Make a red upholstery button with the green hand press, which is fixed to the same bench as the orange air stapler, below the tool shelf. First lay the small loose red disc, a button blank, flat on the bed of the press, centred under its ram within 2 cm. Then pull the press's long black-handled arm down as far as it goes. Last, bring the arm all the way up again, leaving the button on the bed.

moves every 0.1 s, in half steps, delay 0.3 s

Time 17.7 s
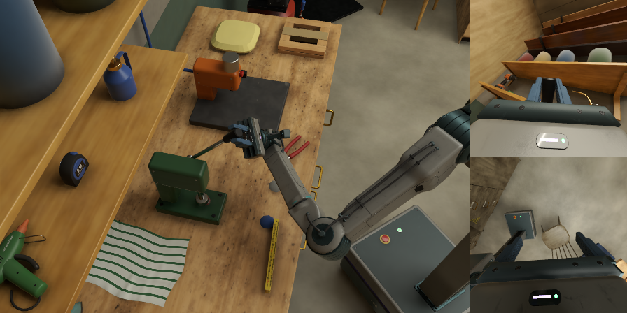C555 R765697566500600500587500550110e821667498 L492727424453422457482461590027e553764364

L428454517488500457500
L426460518488500457500
L423464519487500459500
L421472518487500459500
L420476520488500457500
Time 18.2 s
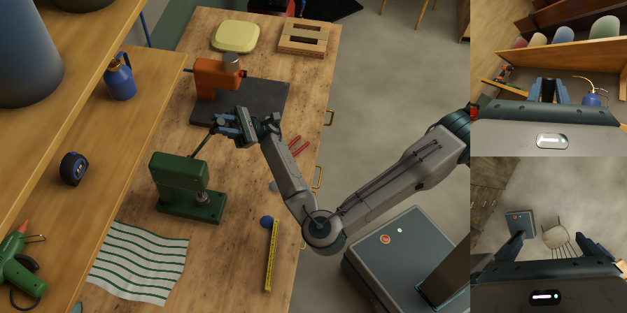C555 R765697566500600500587500550110e820666498 L481720427436434461473472592027e549754364

L419484520490500458500
L418490521490502458500
L418496521490502458500
L419502520490500458500
L423506519491500461500
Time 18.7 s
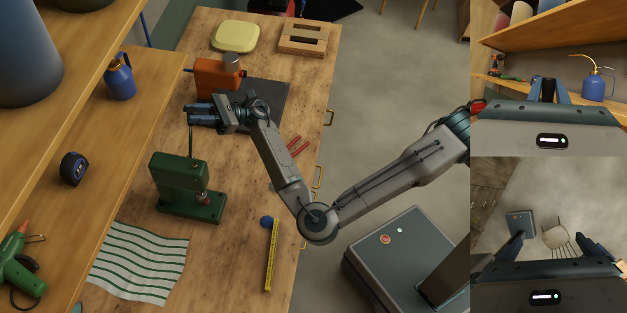C555 R765697566500600500587500550110e820666498 L461714432416457467466493594027e545752369

L433508516492500463500
L448508513493502472500
L463506508495502479500
L479502505498502489500
L490500503500502494538
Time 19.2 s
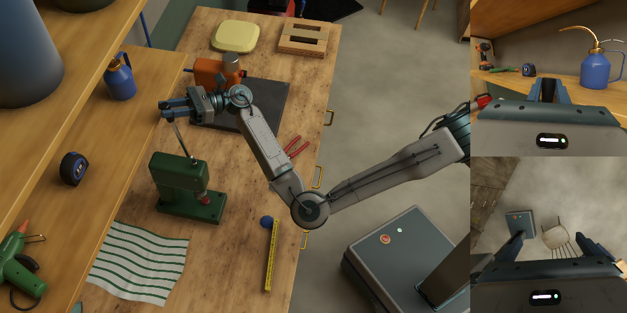C555 R765697566500600500587500550110e820666498 L444716437407481469467511594027e543759383

L497498501
L496498501499502497500
hold
hold
L498500499501500498500
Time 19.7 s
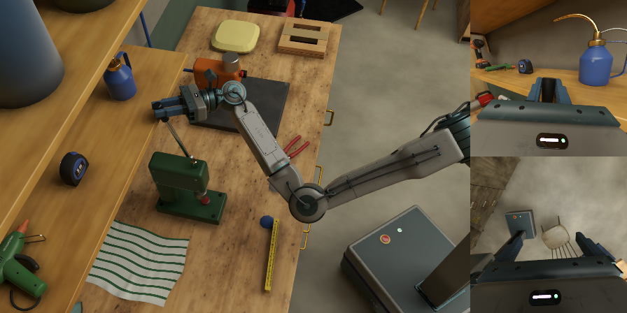C555 R766697566500600500587500550110e820666498 L440717438406487470468515594027e542761389

hold
L503496497
hold
hold
hold
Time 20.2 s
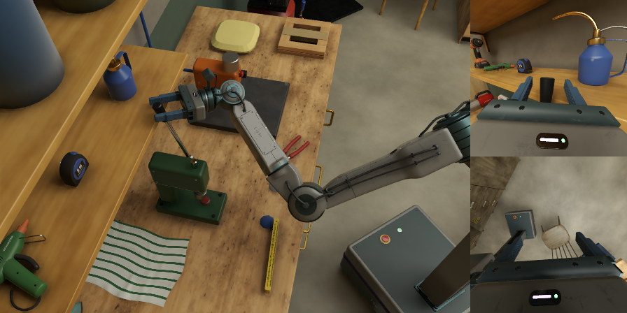C555 R765697566500600500587500550110e820666498 L439717439405488470468516594065e542761390

hold
hold
hold
L503498497
hold
hold
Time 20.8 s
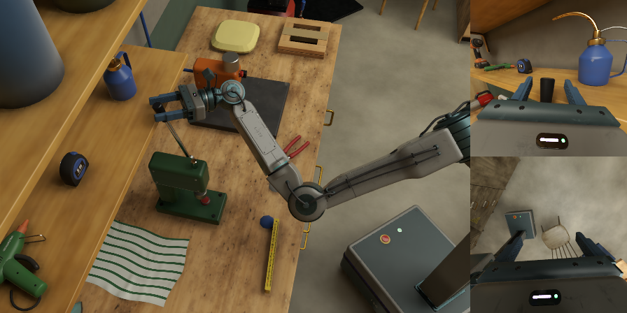C555 R765697566500600500587500550110e820666498 L439717439405488470468516594065e542761390

hold
L526500505
L552504515
L587508525
L607510532
L619510536
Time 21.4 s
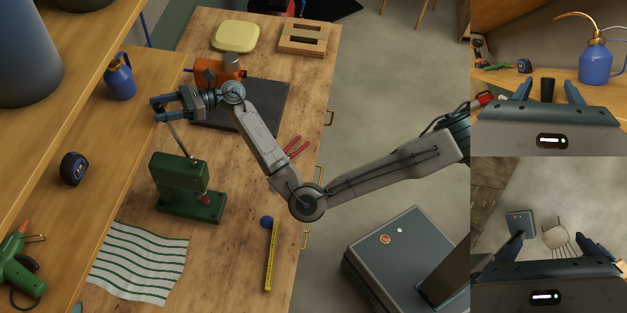C555 R765697566500600500587500550110e820666498 L439717438405488470468516594065e542761389

L617510536
L600510530
L577508523
L547504512
hold
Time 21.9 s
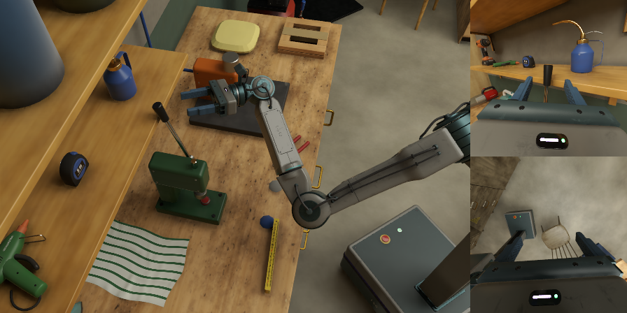C555 R765697566500600500587500550110e820666498 L462720446405488470469516594065e545766386

hold
hold
hold
hold
hold
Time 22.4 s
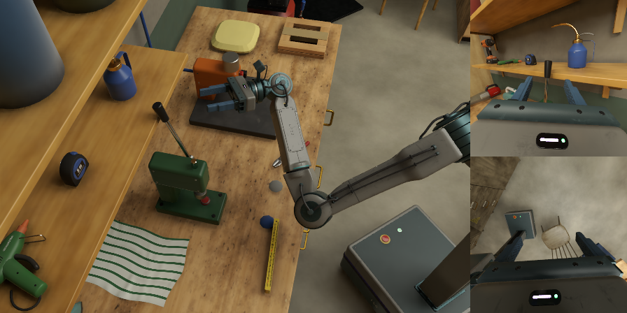C555 R765697566500600500587500550110e820666498 L472721449405488470468516594065e547770389

hold
hold
hold
hold
hold
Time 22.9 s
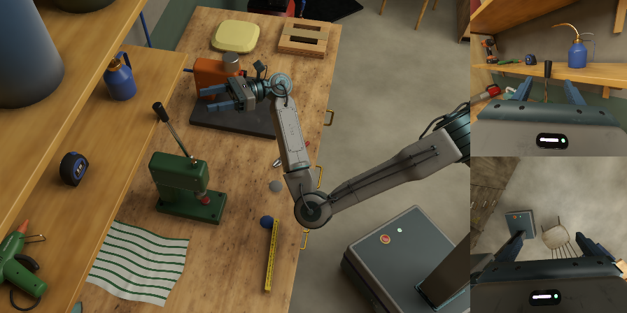C555 R765697566500600500587500550110e820666498 L472721449405488470468516594065e547770389

hold
hold
hold
hold
hold
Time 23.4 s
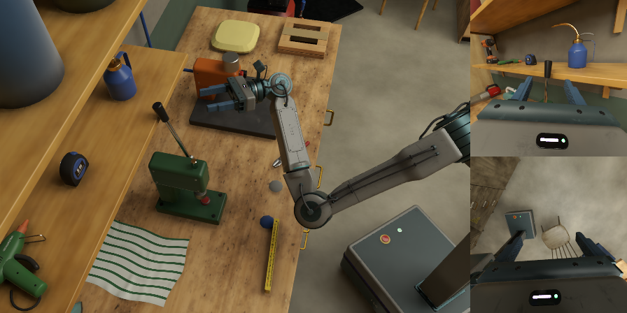C555 R765697566500600500587500550110e820666498 L472721449405488470468516594065e547770389

done
